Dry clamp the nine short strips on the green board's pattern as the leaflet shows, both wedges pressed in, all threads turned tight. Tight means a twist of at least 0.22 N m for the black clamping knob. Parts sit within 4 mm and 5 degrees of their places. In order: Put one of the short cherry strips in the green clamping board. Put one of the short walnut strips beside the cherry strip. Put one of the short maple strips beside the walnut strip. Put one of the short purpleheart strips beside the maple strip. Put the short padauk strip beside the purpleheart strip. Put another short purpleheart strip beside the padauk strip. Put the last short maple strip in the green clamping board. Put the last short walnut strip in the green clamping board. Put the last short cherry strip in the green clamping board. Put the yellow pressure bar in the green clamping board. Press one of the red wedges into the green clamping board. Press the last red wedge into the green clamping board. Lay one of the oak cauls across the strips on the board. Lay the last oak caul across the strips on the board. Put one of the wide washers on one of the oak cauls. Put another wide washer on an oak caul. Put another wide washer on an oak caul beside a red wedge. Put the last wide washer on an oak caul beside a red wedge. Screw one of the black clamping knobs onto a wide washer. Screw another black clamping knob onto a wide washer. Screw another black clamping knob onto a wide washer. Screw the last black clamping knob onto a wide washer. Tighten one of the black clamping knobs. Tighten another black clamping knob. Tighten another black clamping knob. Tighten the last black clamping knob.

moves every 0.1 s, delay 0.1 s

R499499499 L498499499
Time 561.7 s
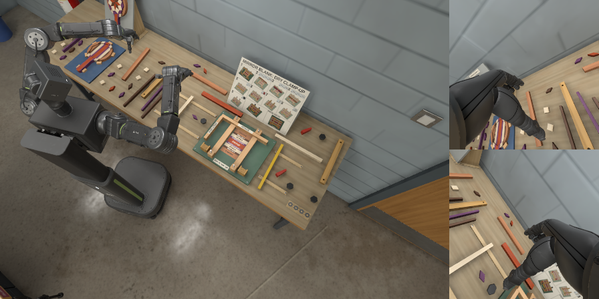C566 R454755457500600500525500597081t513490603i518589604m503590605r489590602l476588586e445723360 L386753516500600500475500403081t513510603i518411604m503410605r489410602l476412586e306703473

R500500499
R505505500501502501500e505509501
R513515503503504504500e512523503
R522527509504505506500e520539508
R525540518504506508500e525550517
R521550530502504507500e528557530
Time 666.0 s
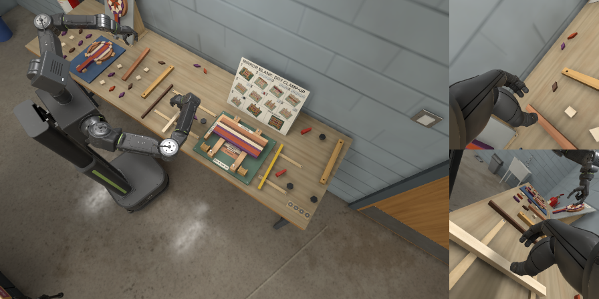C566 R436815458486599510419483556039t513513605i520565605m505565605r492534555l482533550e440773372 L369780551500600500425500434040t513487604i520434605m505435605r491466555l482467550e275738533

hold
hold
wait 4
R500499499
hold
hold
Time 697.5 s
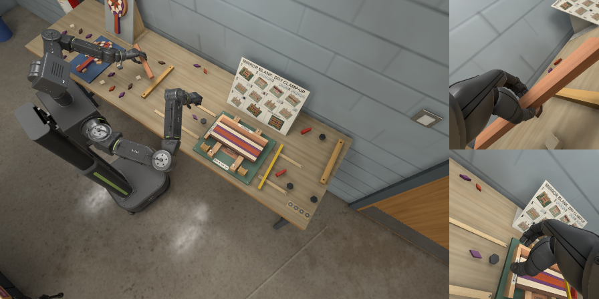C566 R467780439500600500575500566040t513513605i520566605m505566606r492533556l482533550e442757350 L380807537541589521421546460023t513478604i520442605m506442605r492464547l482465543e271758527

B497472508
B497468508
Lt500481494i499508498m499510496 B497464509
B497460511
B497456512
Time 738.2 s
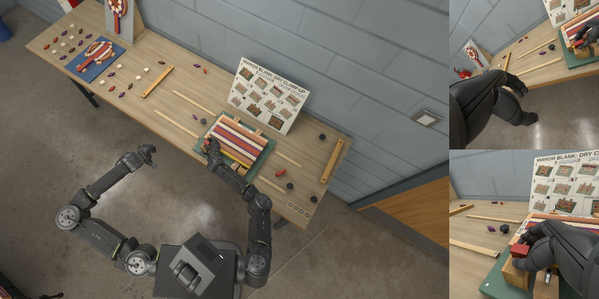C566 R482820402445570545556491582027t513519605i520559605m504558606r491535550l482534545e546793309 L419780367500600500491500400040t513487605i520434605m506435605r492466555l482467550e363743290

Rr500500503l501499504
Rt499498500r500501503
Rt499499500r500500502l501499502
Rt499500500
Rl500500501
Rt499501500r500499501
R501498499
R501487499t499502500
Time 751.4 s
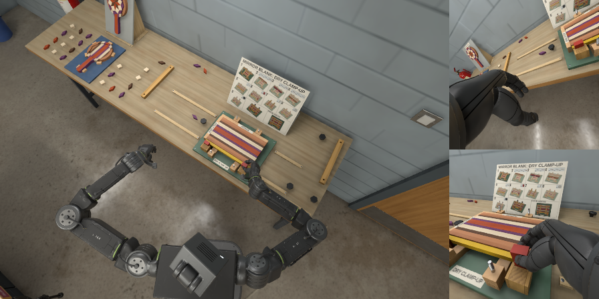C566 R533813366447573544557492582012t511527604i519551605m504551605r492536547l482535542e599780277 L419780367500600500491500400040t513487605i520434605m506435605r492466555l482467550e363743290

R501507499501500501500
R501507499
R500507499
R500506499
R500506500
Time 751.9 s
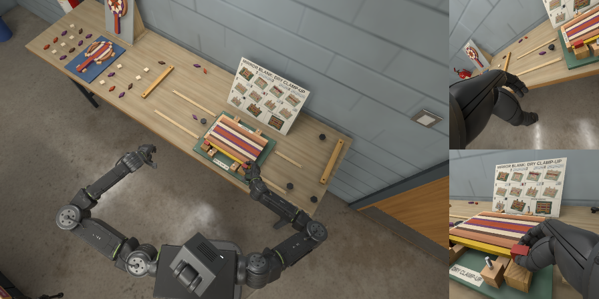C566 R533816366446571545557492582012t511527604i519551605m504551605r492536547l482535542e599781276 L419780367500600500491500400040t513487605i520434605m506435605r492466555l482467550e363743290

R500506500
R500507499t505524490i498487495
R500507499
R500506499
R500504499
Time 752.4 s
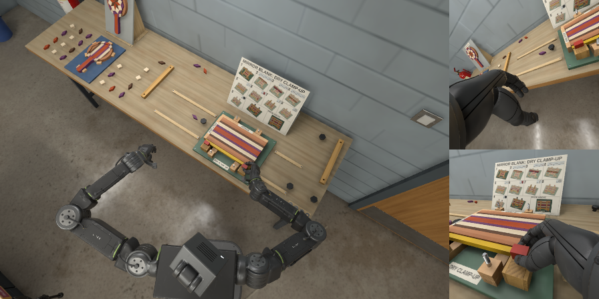C566 R533819367446571545557492581012t512527604i519551605m504551605r492536547l482535542e598783276 L419780367500600500491500400040t513487605i520434605m506435605r492466555l482467550e363743290

hold
hold
R500502499
R500503499
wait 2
R500501499t503523490
R500500499t502518494i499490497m500491496
R500499499t500506498i500497499m500497499
Rt500499500i500501500m500501500
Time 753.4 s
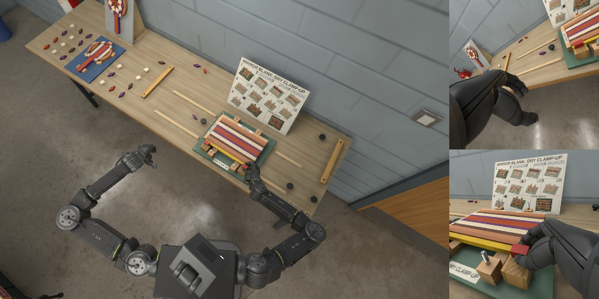C566 R533820367446571545557492582012t513527604i519552605m504551605r492536547l482535542e598783276 L419780367500600500491500400040t513487605i520434605m506435605r492466555l482467550e363743290

Rt500499500m500501500
Rt500499500i499502500m500502500
Rt500498500i500502500m500502500
Rt500495500i500505500m500505500r500499501l500500501
Rt500495500l500499503
Ri501503500m501504500r500498505l501498505
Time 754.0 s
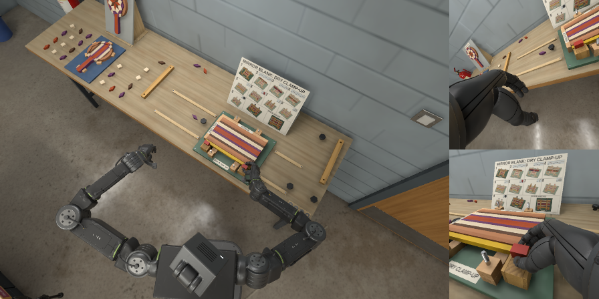C566 R533820367446571545557492582022t513522604i519557605m504556605r492536547l481535543e598783276 L419780367500600500491500400040t513487605i520434605m506435605r492466555l482467550e363743290

Rr500499504l500500503
Rl500500502
Rr500500502l500500501
Rl500500501
Rr500500502l500500501
Rl500500501
Rr500500503l501499502
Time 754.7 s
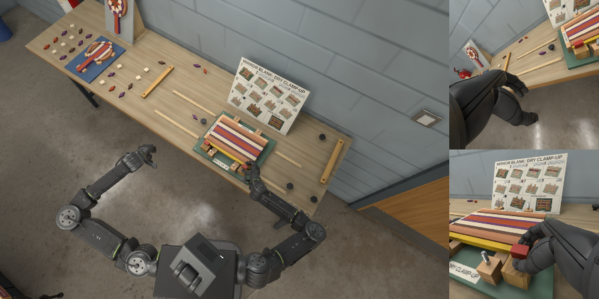C566 R533820367446571545557492582027t512520604i520559605m505559605r492534554l481533548e598783276 L419780367500600500491500400040t513487605i520434605m506435605r492466555l482467550e363743290

R500498499 L501501501500501500500t500503499i500498500m500497500
R500487499 L507510510500508500500t500505499i500496500m500495500
R500474499 L514520522500516500500
R500461499 L519528530500521500500
R501455499499499499500e506478505 L520530533501523500500
R506454497498497495500e508472503 L520531533501524500500
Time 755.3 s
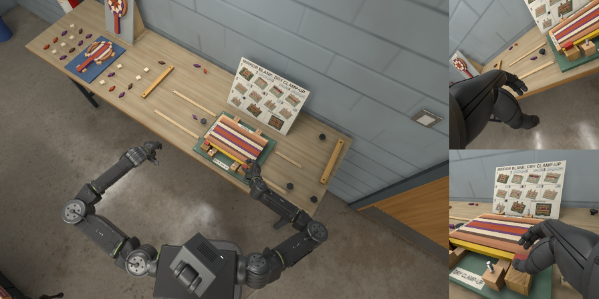C566 R533811367446571545557492581027t512520604i520559605m505559605r492534556l482533550e599780276 L424787375500600499474499404049t513491604i520430605m506430605r492466555l482467550e366744295

R513457495496494491500 L520531533501524500500
R519465492494491487500 L521531533501524499500
R523473491492489484500 L521531534501524499500
R524479491492488483500 L521531534502524499500
R525481491491488483500 L520529532502523500500
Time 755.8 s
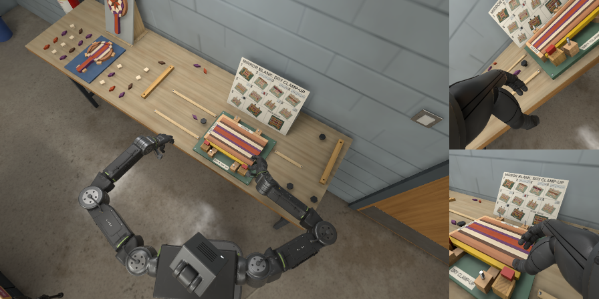C566 R540795364454582534547490588027t512520604i520559605m505559605r492534556l482533550e603768275 L433801390500600499441499419049t513492604i520430605m506430605r492466555l482467550e376750308

R524481491491488483500 L514520522502516500500
R524481490492488482500 L508510511
R524481489492488482500
R524481489492488482500
R524481490491489483500
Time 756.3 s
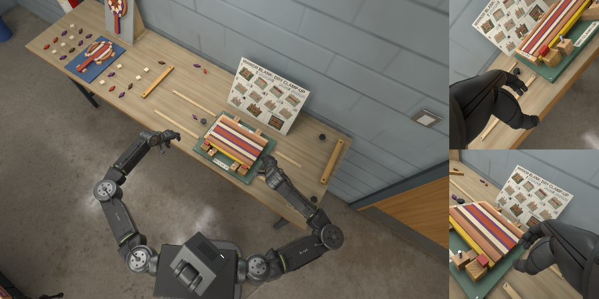C566 R551788360473595516528492596027t512520604i520559605m505559605r492534556l482533550e606760272 L437807397500600500428500431049t513492604i520430605m506430605r492466555l482467550e386756316

R523482491491489483500
R523482491492489482500
R522483491492489483500e500486502 Le501501501
R515488493494492488500
R507493495 L499499498
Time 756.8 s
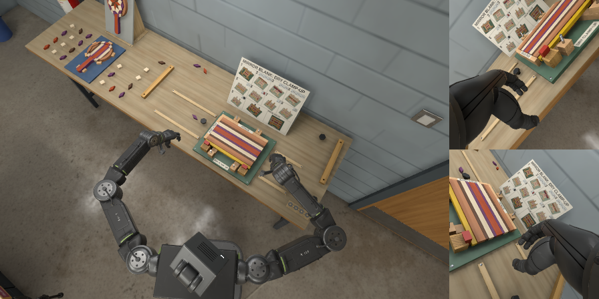C566 R562781356497600501510499599027t512520604i520559605m505559605r492534556l482533550e606755272 L437807397500600500428500431049t513492604i520430605m506430605r492466555l482467550e386756316

hold
R500499499
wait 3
L500499498
L501499498
hold
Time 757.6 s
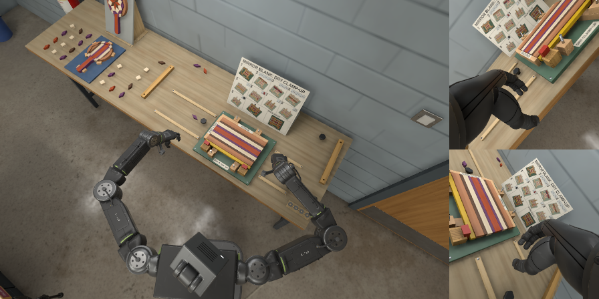C566 R564780355500600499508501600027t512520604i520559605m505559605r492534556l482533550e606753272 L437807397500600500428500431049t513492604i520430605m506430605r492466555l482467550e386756316

hold
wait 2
B501500496
B504501489
B507502481
B510503473
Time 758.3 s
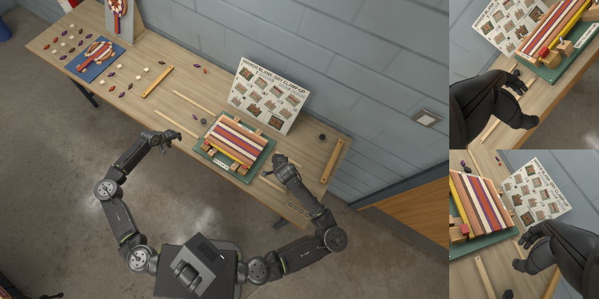C566 R565780354500600499510501600027t512520604i520559605m505559605r492534556l482533550e606753271 L440807398500600500427500432049t513492604i520430605m506430605r492466555l482467550e387756318

B513504466
B516505458
B519505451
B521506445
B523506440
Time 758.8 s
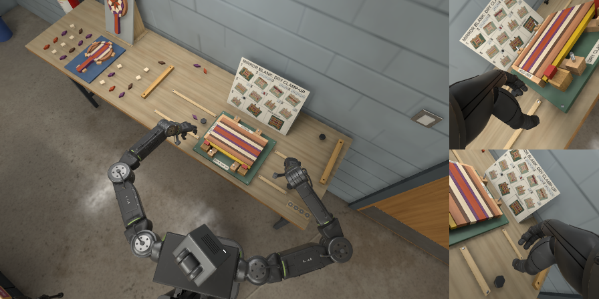C566 R580780349500600499523501597027t512520604i520559605m505559605r492534556l482533550e610753261 L462807410500600500418500443049t513492604i520430605m506430605r492466555l482467550e399756338

B525506434
B527507429
B528507425
B530507422
B531507419
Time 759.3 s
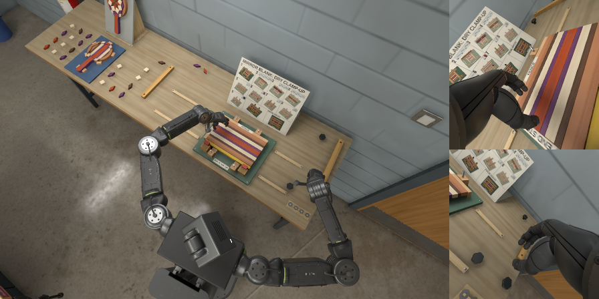C566 R605780335500600499547501588027t512520604i520559605m505559605r492534556l482533550e612753242 L506807423500600500406500465049t513492604i520430605m506430605r492466555l482467550e426756369

B531508417
B532508416
B532508416
B532507416
B532507417
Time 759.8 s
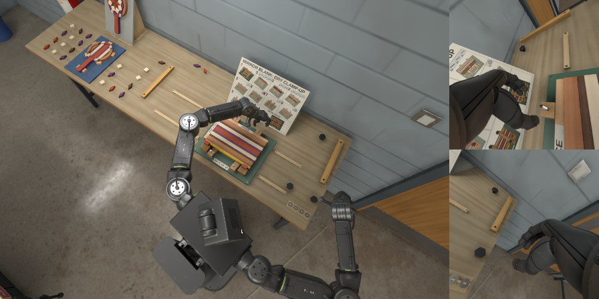C566 R631780306500600499574501568027t512520604i520559605m505559605r492534556l482533550e606753214 L567807423500600500400500498049t513492604i520430605m506430605r492466555l482467550e480756400

B531508419
B529508422
B528507425
B527506429
B525506434
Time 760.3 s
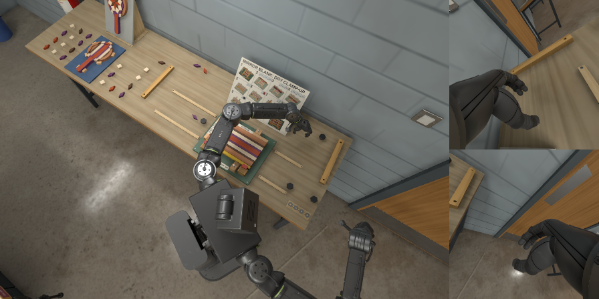C566 R645780279499600500589501546027t512520604i520559605m505559605r492534556l482533550e597753198 L614807408500600500403500525049t513492604i520430605m506430605r492466555l482467550e518756408

B523506440
B521506446
B518505452
B515504458
B513504466
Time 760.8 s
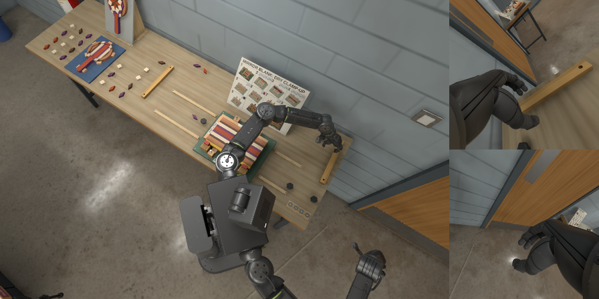C566 R650780254499600500597501525027t512520604i520559605m505559605r492534556l482533550e586753186 L648807387500600500411500545049t513492604i520430605m506430605r492466555l482467550e554756408

B510503474
B507502481
B504501489
L498499500
hold
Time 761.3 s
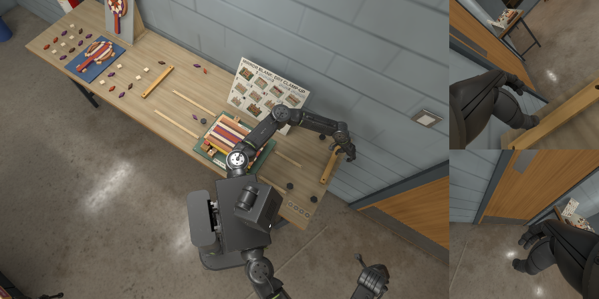C566 R650780243499600500599501517027t512520604i520559605m505559605r492534556l482533550e580753182 L660807376500600500415500553049t513492604i520430605m506430605r492466555l482467550e569756406

hold
hold
hold
L496513504
L493525509500499500500
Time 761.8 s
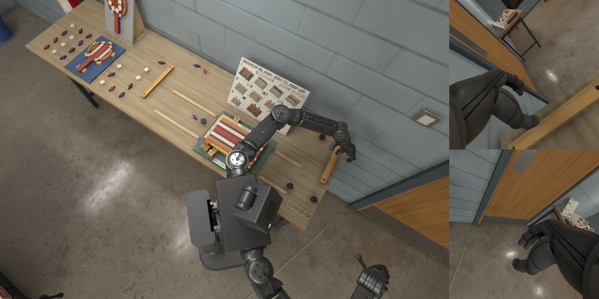C566 R650780243499600500599501517027t512520604i520559605m505559605r492534556l482533550e581753182 L660807376500600500415500553049t513492604i520430605m506430605r492466555l482467550e569756406

L491535512500498500500
L491535512
L493525509
L496513505
hold
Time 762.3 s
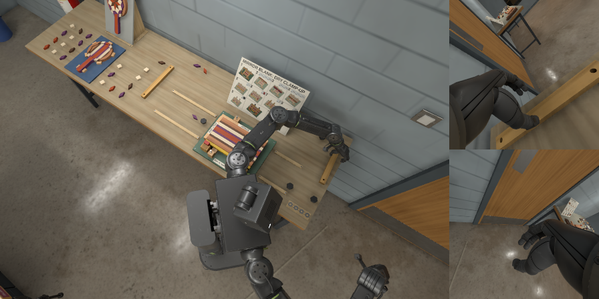C566 R650780243499600500599501517027t512520604i520559605m505559605r492534556l482533550e581753182 L657820380500600500414500552049t513492604i520430605m506430605r492466555l482467550e567762407

hold
hold
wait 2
L498510499499499500500
L498520499t500496500i500503500m500503500
L498527499t500494500i500505500m500505500
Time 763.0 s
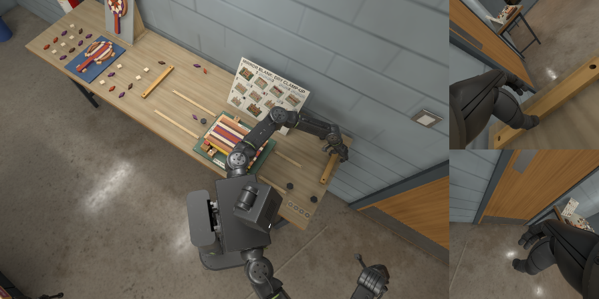C566 R650780243499600500599501517027t512520604i520559605m505559605r492534556l482533550e581753182 L657823380500600500414500551049t513491604i520430605m506430605r492466555l482467550e567764407

L499526500i500505500m500505500
L499521500t500495500i500505500m500505500e506508494
L498516500t500499500i500501500m500502500
L498509500t500495500i500502500m500502500
Lt499500500m500502500
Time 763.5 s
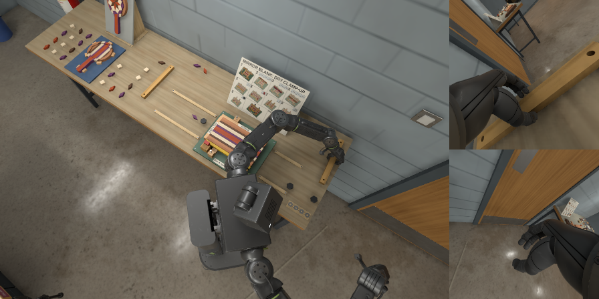C566 R650780243499600500599501517027t512520604i520559605m505559605r492534556l482533550e581753182 L657832380500600499414500551036t513485604i520436605m505436605r492466555l482467550e568767405

Lt500497500
Lt500491499i500505500m500505499r500500498l500500498
Lt500496500i500504500m500504500r500500501l501500500
Lt500500501i500504500m500504500r500500501
Lt500498500i500501500m500501500r500500501l500500501
